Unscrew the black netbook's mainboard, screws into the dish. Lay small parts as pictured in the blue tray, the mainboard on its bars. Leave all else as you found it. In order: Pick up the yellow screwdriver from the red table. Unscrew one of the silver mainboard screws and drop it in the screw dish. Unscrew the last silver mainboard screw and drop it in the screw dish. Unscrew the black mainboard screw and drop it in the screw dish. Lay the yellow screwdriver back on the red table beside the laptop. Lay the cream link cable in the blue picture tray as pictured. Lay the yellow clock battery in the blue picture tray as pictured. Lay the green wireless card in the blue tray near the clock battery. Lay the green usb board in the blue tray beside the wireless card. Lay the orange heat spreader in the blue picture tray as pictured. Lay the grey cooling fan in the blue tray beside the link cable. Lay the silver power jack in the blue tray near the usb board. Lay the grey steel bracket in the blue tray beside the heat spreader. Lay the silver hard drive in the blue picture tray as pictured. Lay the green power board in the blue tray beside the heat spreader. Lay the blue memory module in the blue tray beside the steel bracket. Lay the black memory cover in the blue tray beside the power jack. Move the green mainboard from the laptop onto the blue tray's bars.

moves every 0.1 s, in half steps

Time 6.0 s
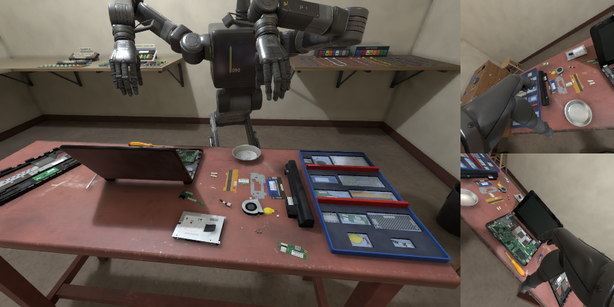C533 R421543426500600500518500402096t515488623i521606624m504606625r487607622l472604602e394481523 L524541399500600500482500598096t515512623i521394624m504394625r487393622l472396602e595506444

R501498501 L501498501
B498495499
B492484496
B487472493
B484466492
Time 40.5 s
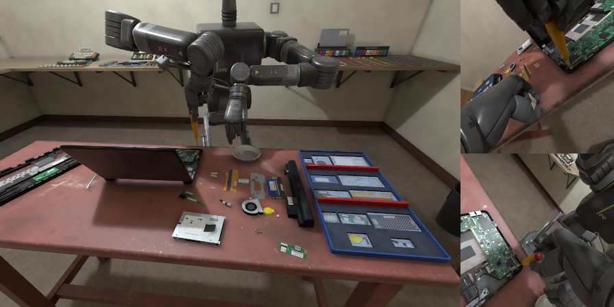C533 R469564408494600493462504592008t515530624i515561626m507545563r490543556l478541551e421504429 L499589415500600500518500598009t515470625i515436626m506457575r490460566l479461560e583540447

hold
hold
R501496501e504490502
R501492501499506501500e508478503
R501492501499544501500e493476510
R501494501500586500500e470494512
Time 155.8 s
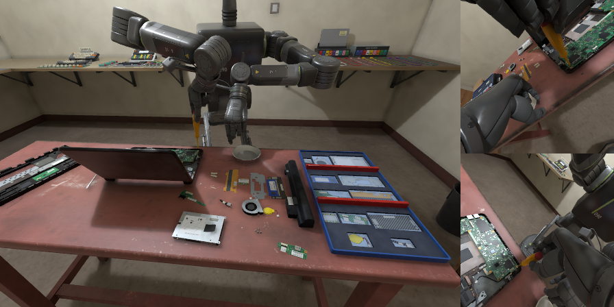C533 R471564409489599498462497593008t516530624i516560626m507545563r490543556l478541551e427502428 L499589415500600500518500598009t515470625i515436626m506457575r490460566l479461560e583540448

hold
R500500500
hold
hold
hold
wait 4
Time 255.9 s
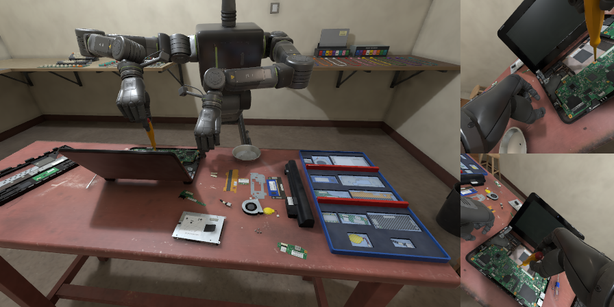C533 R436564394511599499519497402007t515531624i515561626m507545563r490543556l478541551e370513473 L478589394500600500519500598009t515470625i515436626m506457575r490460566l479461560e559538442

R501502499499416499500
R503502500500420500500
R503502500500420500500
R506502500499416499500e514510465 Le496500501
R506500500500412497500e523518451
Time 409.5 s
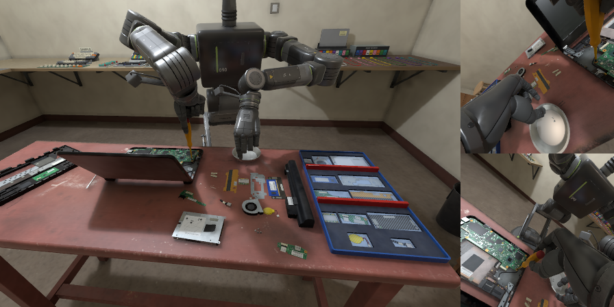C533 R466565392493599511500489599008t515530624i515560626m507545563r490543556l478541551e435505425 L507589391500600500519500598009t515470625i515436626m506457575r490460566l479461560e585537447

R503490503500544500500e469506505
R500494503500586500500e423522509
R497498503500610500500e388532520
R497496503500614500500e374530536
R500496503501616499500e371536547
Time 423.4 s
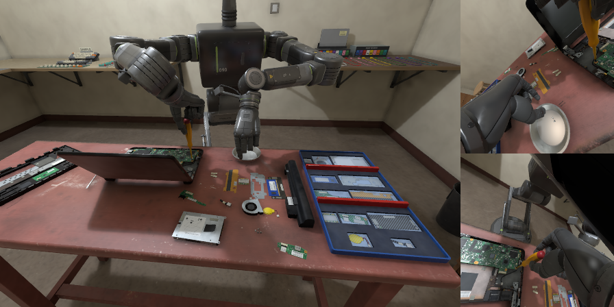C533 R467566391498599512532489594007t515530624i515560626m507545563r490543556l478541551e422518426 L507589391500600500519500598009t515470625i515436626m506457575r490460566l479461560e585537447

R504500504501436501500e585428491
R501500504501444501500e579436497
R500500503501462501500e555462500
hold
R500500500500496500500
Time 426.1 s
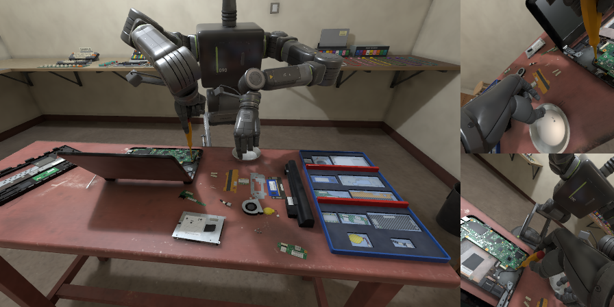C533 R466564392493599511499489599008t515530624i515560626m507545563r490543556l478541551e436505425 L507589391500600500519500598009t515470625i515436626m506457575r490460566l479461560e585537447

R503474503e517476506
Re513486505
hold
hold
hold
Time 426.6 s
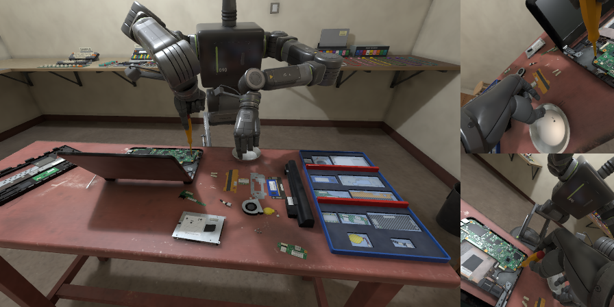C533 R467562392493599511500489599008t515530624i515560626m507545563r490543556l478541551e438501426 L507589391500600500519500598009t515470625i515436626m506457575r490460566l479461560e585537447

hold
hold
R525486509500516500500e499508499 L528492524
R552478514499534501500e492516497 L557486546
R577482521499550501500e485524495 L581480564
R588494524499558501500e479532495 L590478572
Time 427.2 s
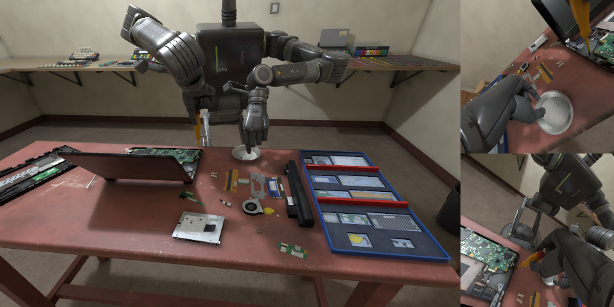C533 R476559394495599512520490598008t515530624i515560626m507545563r490543556l478541551e436503426 L516587398500600499519500598009t515470625i515436626m506457575r490460566l479461560e595536452

R594500524500564500500e477528496 L592478575
R594500524499566499500e473526498 L592476575
R595502526497566500500e472530499 L592480575
R588502524497562500500e476532498 L588480571
R570512519499548499500e484528498 L576482560
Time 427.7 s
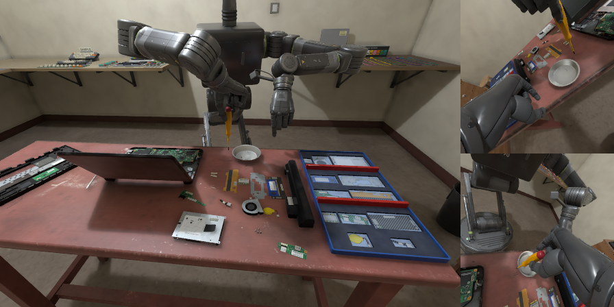C533 R500560400500599512568491573008t515530624i515560626m507545563r490543556l478541551e429510425 L540582417500600499519501598009t515470625i515436626m506457575r490460566l479461560e618532472

R545524513500530497500 L558486547
R521520505499514499500 L530492526
hold
R499500501
hold
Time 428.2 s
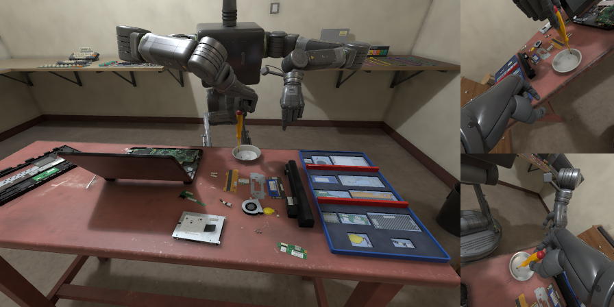C533 R506564401502599511578491562008t515530624i515560626m507545563r490543556l478541551e428513425 L548580423500600500519500598009t515470625i515436626m506457575r490460566l479461560e625531481

Rt502509498
hold
hold
hold
hold
R496498501
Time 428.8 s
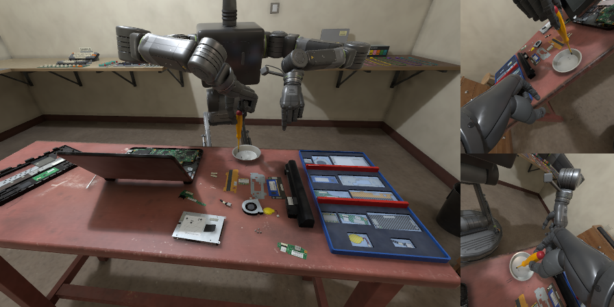C533 R506564401503599511577491563008t516530624i515560626m507545563r490543556l478541551e428513425 L548580423500600500519500598009t515470625i515436626m506457575r490460566l479461560e625531481

L497498500
hold
hold
hold
R496498501
R490498501
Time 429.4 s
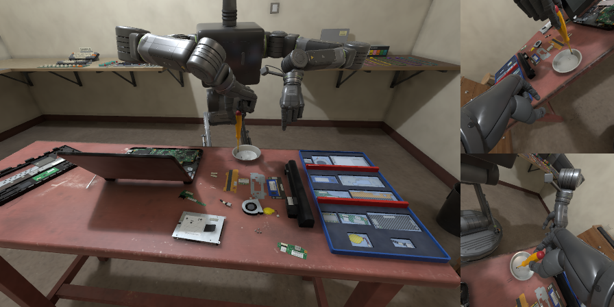C533 R505564401502599511577491563008t516530624i515560626m507545563r490543556l478541551e428513425 L547580423500600500519500598009t515470625i515436626m506457575r490460566l479461560e624531480

R486498500
R486498500
R486498500
R486498500
R486498500
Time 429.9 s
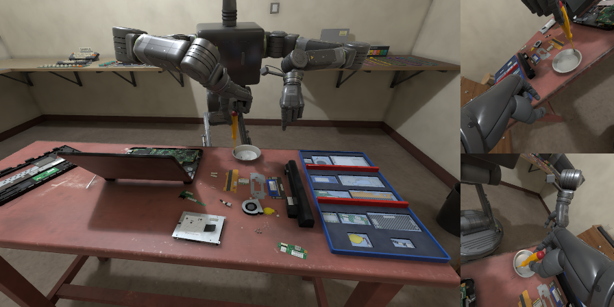C533 R502564400503599511577491563008t516530624i515560626m507545563r490543556l478541551e425513426 L547580423500600500519500598009t515470625i515436626m506457575r490460566l479461560e624531480

R487498501
R489496500
R487496498
R487488498
R487480501t500510498
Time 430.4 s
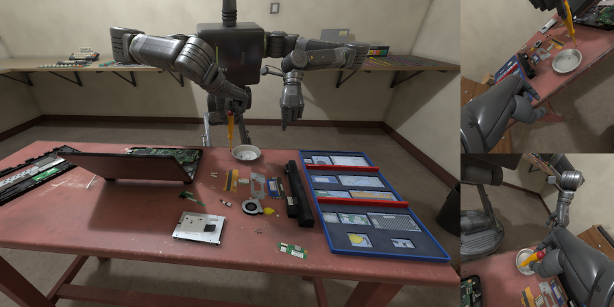C533 R499563400503599511578491563008t516530624i515560626m507545563r490543556l478541551e423513426 L547580423500600500519500598009t515470625i515436626m506457575r490460566l479461560e624531480

R491482503
R496492501
hold
hold
hold
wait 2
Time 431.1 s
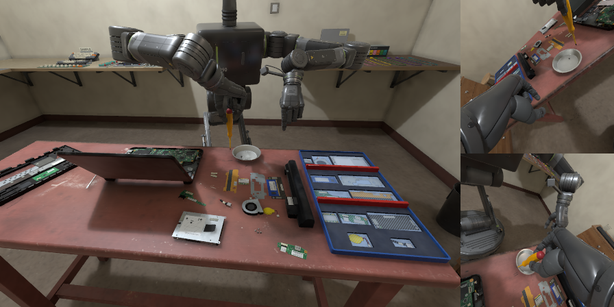C533 R498561400503599511577491563008t515530625i515560626m507545563r490543556l478541551e423512427 L547580423500600500519500598009t515470625i515436626m506457575r490460566l479461560e624531480

R474488508504516502500e467490512
R447482514507534504500e430480527
R422486519508554506500e397480545
R413496524510564505500e385490558
R407502524513570505500e383496571
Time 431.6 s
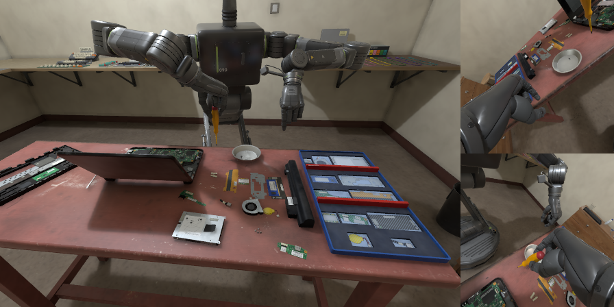C533 R485560403503599515594492533008t515530625i515560626m507545563r490543556l478541551e404509435 L547580423500600500519500598009t515470625i515436626m506457575r490460566l479461560e624531480

R407502524514570503500e388500583
R409502522514568500500
R406504522514568500500
R404504524516568499500
R407502524514570498500
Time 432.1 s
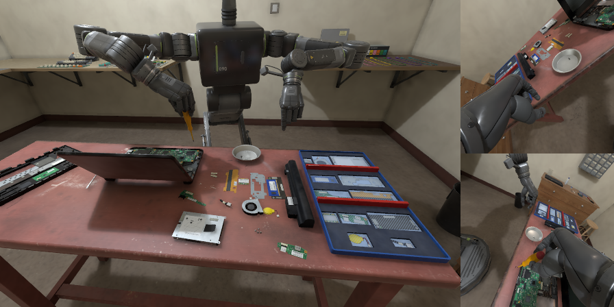C533 R461561409515596523596492472008t515530625i515560626m507545563r490543556l478541551e378512459 L547580423500600500519500598009t515470625i515436626m506457575r490460566l479461560e624530480

R406504525513570496500
R407502527511570495500
R407502527512570492500
R407504527512568492500e469566625
R406504525510568490500e482576624
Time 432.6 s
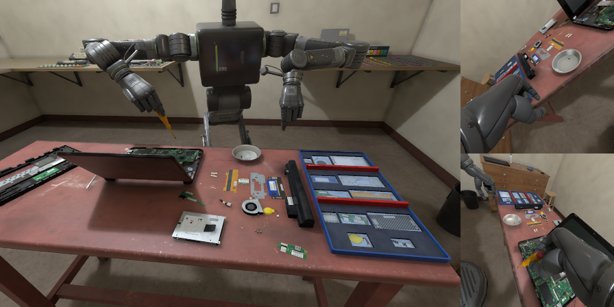C533 R438562415534592517560493421008t515530625i515560626m507545563r490543556l478541551e364524490 L547580423500600500519500598009t515470625i515436626m506457575r490460566l479461560e624531480

R407508527509568489500
R413514527507570488500
R420530529506568489500
R447538519503550492500
R473542512502528496500
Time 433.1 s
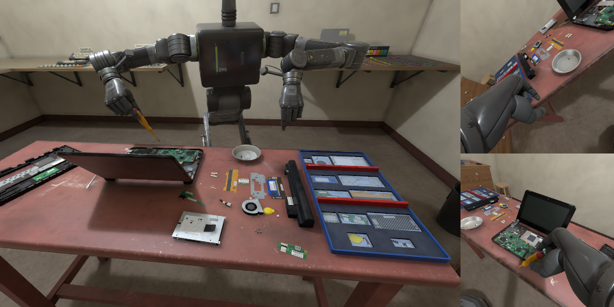C533 R417568420548588498507494400008t515530625i515560626m507545563r490543556l478541551e365538518 L547580423500600500519500598009t515470625i515436626m506457575r490460566l479461560e624531480

R491530503501512499500
R500512500500504500500
hold
hold
hold
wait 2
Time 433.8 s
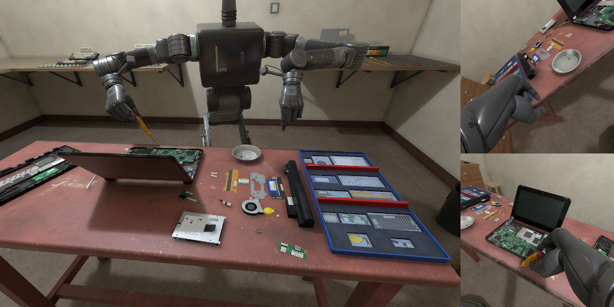C533 R416572421549587496502494400008t515530625i515560626m507545563r490543556l478541551e365539520 L547580423500600500519500598009t515470625i515436626m506457575r490460566l479461560e624531480

R501498499
hold
R503498500
Re501506499
hold
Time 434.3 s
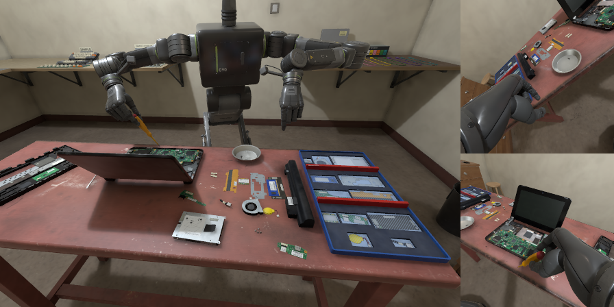C533 R416572420549587496502494400008t515530625i515560626m507545563r490543556l478541551e365539520 L547580423500600500519500598009t515470625i515436626m506457575r490460566l479461560e624531480

hold
R490504501501500510500
R480510499501500518500
R475514499502500523500
R477516499502500523500
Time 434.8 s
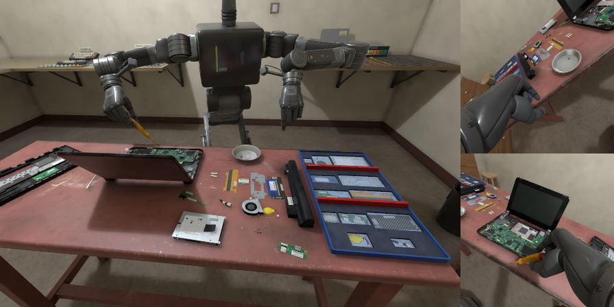C533 R412574420538592497503496400008t515530625i515560626m507545563r490543556l478541551e365538519 L547580423500600500519500598009t515470625i515436626m506457575r490460566l479461560e624531480

R477518499502500526500
R480522499502500526500
R480522499501500524500e499496490
R483526499501500524500e499498490
R484526501501498524500
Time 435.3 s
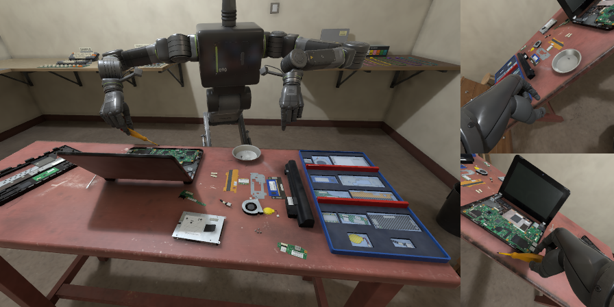C533 R406581420518598498503497400008t515530625i515560626m507545563r490543556l478541551e364536517 L547580423500600500519500598009t515470625i515436626m506457575r490460566l479461560e624531480

R486526500502498523500
R489530500502500523500
R492530500502500523500
R493532501502500517500
R493532501500500508500
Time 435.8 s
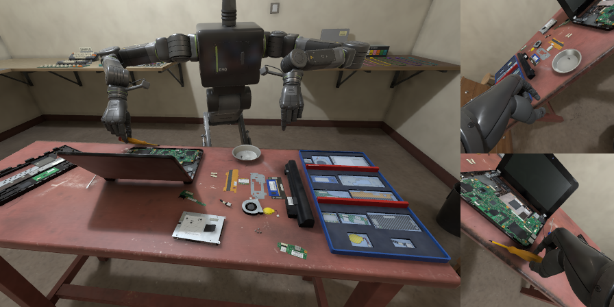C533 R402589420501600500504500400008t515530625i515560626m507545563r490543556l478541551e363533513 L547580423500600500519500598009t515470625i515436626m506457575r490460566l479461560e624531480

R493532501
R493530501e501502499
R497520500e501508499
R500506500e500504500
hold
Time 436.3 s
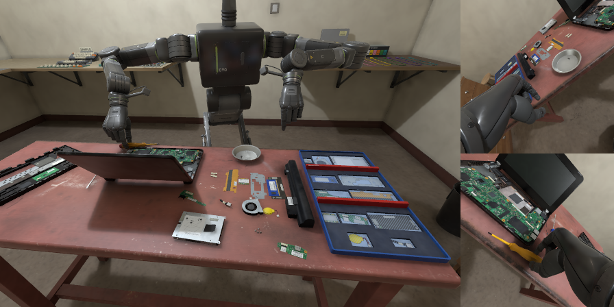C533 R401595420500600499504499400008t515530625i515560626m507545563r490543556l478541551e363533513 L547580423500600500519500598009t515470625i515436626m506457575r490460566l479461560e624531480

hold
hold
Rt501505499i501496499
Rt500501500i500500501
Rt500499500i500501500
Rt500498500i500501500
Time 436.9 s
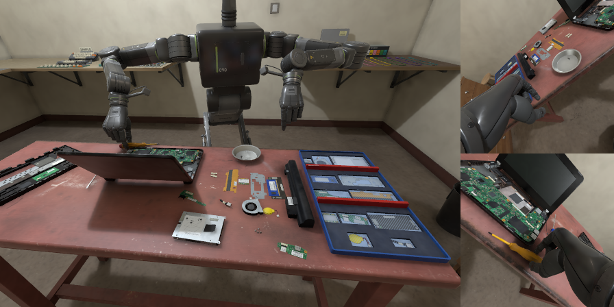C533 R401595420500600499504499400009t515529625i515562627m507545563r490543556l478541551e363533513 L547580423500600500519500598009t515470625i515436626m506457575r490460566l479461560e624531480

Rt500497500i500502499
Rt500497500i499503500
Rt500493499i499509499m500498503r500498503l500499501
Ri499509499m500498505r500497504l501498505
Rt500497500i500506499m500499508r500498507l500499504
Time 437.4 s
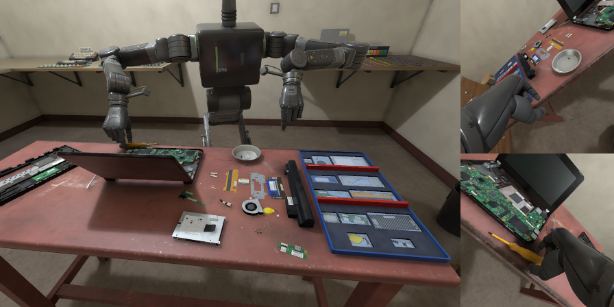C533 R401595420500600499504499400019t514522624i515569626m507543565r490541558l478540553e363533513 L547580423500600500519500598009t515470625i515436626m506457575r490460566l479461560e624531480

hold
Rt501501500m499501506r500499503l500500502
Rm500500502r500499503
Rm500500502r500500502
Rm500500502r500500502l501500502
hold
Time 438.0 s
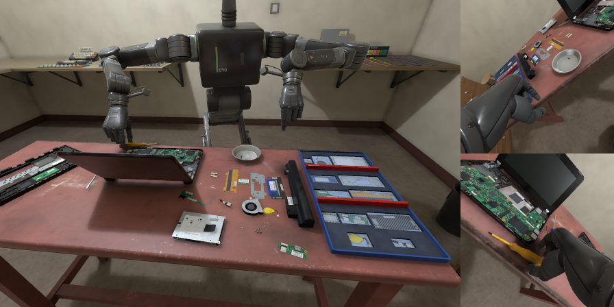C533 R401595420500600499504499400020t515522624i515572625m506543574r490540565l478540558e363533513 L547580423500600500519500598009t515470625i515436626m506457575r490460566l479461560e624531480

Rr500500501
Rl500500501 Lt500505501i500494501
Lt499517502i499482502
Lt500529501i499473501
Rl500499501 Lt500533498i499473499
Lt501524497i501476496
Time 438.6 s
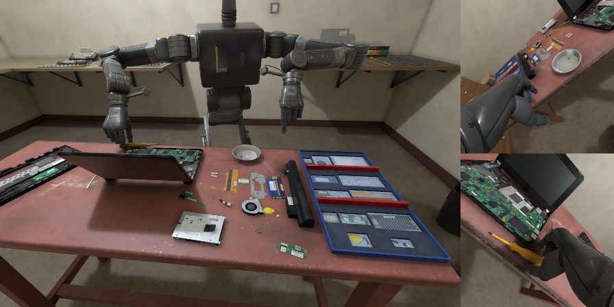C533 R401595420500600499504499400020t515522624i515572625m506543574r490540566l478539559e363533513 L547580423500600500519500598047t515496626i514410627m506457575r490460566l479461560e624531480

Lt500514497i501484496
Lt500508498
hold
hold
hold
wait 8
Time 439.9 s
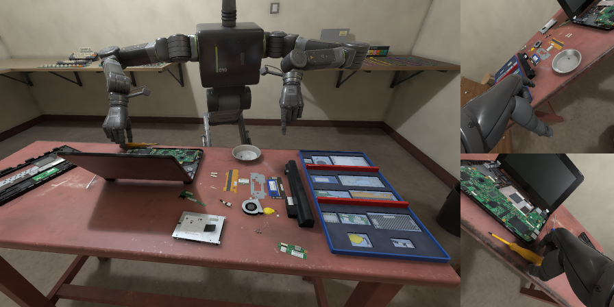C533 R401595420500600499504499400020t515522624i515572625m506543574r490540566l478539560e363533513 L547580423500600500519500598071t515512623i515394623m506457575r490460566l479461560e624531480

R503476497t500494500i500506500 L480476494500504500500t500489502i500512502
R506452492t500488500i500512500 L455458484500508500500t500485501i500517499
R512428472501502501500t500488500i500512500 L419470472500512500500t500484498i500517496e446484425
R520416451501504501500 L394500463500514500500t500488493i500513489e422498408
R529408432500506500500 L377518456500516500500t500489486i501512484e408510405
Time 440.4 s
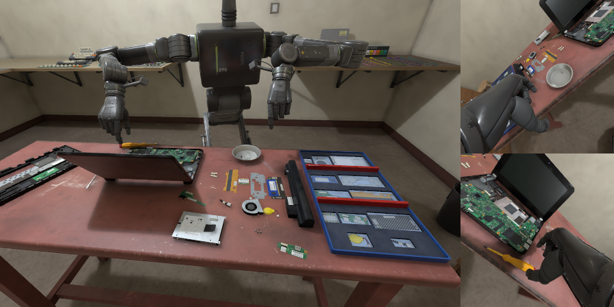C533 R403582414500600500503500400038t515511624i515584625m506544574r490540566l478539560e363531507 L532575418501600500526500597044t515494622i515415620m506457575r490460566l479461560e614529467

R534410425500506500500 L377522456500518500500t501490485i502511488e402518416
R535410423500504500500 L378522458499518501500t501490488i502510493e399518427
R535412423500504500500 L380522459499518501500t501488494i501509498e397516437
R537418419500504500500 L381522461499516501500t501490498i501512500e394516446
R538426412499504501500 L380522459499516501500t501489499i501512500e391516454
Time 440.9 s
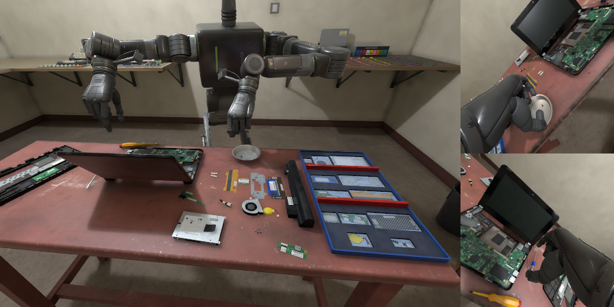C533 R411561394500600500499500400039t515509624i515584625m506544574r490540566l478539560e366520482 L501581406501600501541499591018t517478606i517432607m506457575r490460566l479461560e588533448

R541438404499506501500 L380522459499518501500t501493500i501505500e387516464
R544454401500506500500 L380522459499518501500t501495500i501505500e386514472
R547474395500506500500 L382526459499516501500t500495500e383516481
R547492393 L389536464499516501500t500501500i500502500e386522489
R547504393499504501500 L420546473499512501500t499501499i500504498m500500498r500500498l500500498e415528500
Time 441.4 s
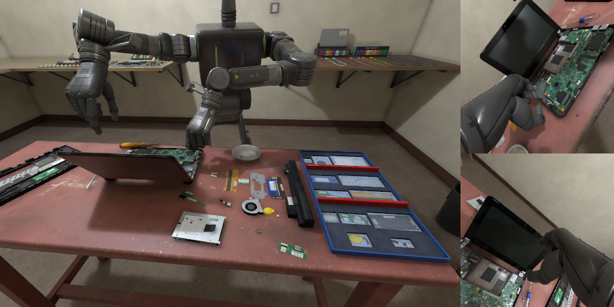C533 R422551367500600501494501400039t515509624i515584625m506544574r490540566l478539560e379508457 L470589396501600501554499584005t517469606i518440608m506457575r490460566l479461560e559536441

R544510398497504500500 L457552486499508501500t500499500i500501500m500500499r500500499l499500500e449530507
R535516420497504500500 L486536494t500496500
R523522448 Li500499501m500500501r500500501l500500501
R509516478 Lt500499499i500501499
L500498503499500501500t500499500i500499500
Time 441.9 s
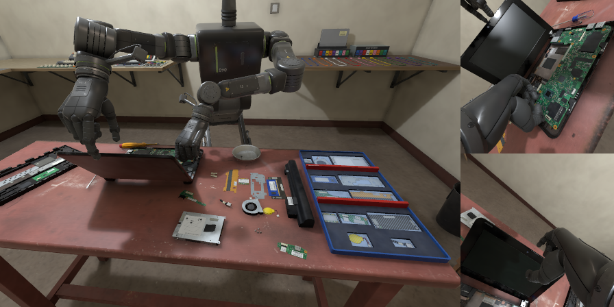C533 R430556349500600501492501400039t515509624i515584625m506544574r490540566l478539560e393507443 L464596393500600501557499582003t517466606i518441608m506457574r490460566l479461560e552540442

L501498501
hold
hold
hold
hold
L504496502
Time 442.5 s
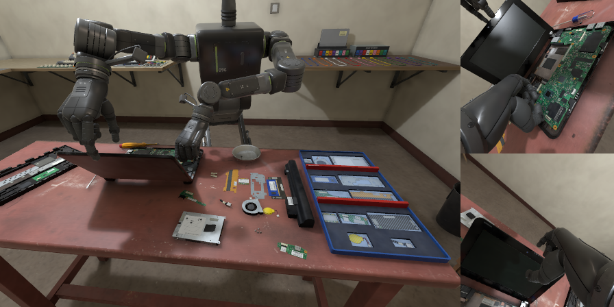C533 R430556349500600500492500400039t515509624i515584625m506544574r490540566l478539560e393507443 L464596393500600500557500582003t517466606i519440608m506457574r490460566l479461560e552540442

R501496504
hold
hold
hold
R503514503 L495500513
R503532503 L490502518
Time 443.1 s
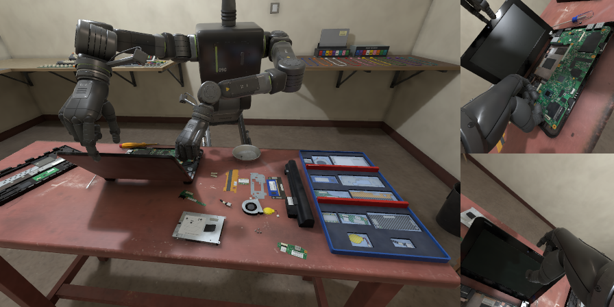C533 R430558350500600500492500400039t515509624i515584625m506544574r490540566l478539560e392508443 L464596395500600500557500582003t517466606i519440608m506457574r490460566l479461560e552541442

R503540503e502510496 L491504517
R500532503 L497506508
R501516501 L501508504
L501506501
hold
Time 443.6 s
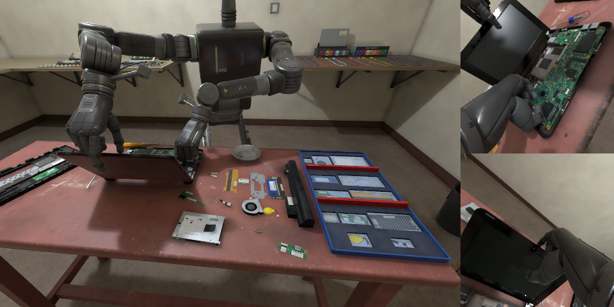C533 R430564350500600500492500400039t515509624i515584625m506544574r490540566l478539560e392510443 L463598396500600500557500582002t517466606i519441607m506457574r490460566l479461560e552542442

Li499500501
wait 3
L503506503
L503508503
Li499499502
hold
Li499498502
hold
Lt501500501
R501496504
R503494509
